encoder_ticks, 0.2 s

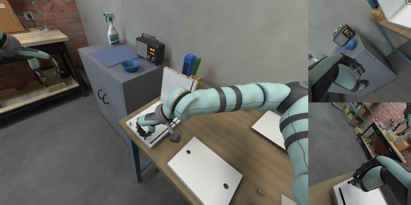R joints 87 67 -73 130 87 -56 44, 423 -66 53, 1 3 -100, 50 87 3, 1, tips 13 32 104, 20 46 105, 5 46 105. L joints 91 56 -47 56 125 -94 -1, 668 255 187, 0 0 -100, -66 75 0, 18, tips 13 -24 105, 20 -55 105, 6 -55 105. Torso joints 196. Base. Head -14 32. Camera 178 -21 442, 71 -21 -68, -24 -97 5
3032,2811,1218,3526,3038,1408,2549,1,13,32,104,20,46,105,5,46,105,3084,2685,1510,2683,3476,978,2034,18,13,-24,105,20,-55,105,6,-55,105,196,0,0,2048,1888,2415

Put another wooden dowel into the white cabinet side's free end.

3030,2815,1218,3525,3040,1410,2543,0,14,36,103,20,45,105,5,45,105,3084,2685,1510,2684,3475,978,2034,18,13,-24,104,20,-54,105,6,-55,105,196,0,0,2048,1888,2415
